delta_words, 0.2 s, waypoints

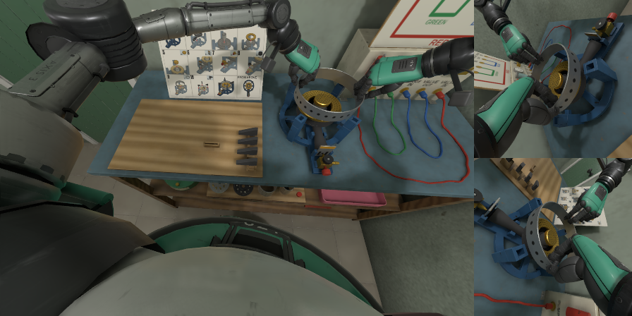R 382 351 396, 11 94 33, -95 0 31, 0, tips 15 41 124, 24 52 126, 7 53 125, -10 43 56, -22 41 51. L 193 350 461, 12 94 33, -95 1 32, 0, tips 15 -42 124, 24 -53 126, 6 -54 124, -10 -42 56, -22 -41 51. Base. Head 14 57. Camera 512, -2 88 47, 100 2 0

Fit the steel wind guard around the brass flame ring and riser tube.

R left 1 down 5 away 1 tipnear 1t506540474i494477487m497480488r500500500l501499501 L left 1 down 6 away 1 tipnear 1t506461475i494524487m499518489r500500500l501500500 B500500500
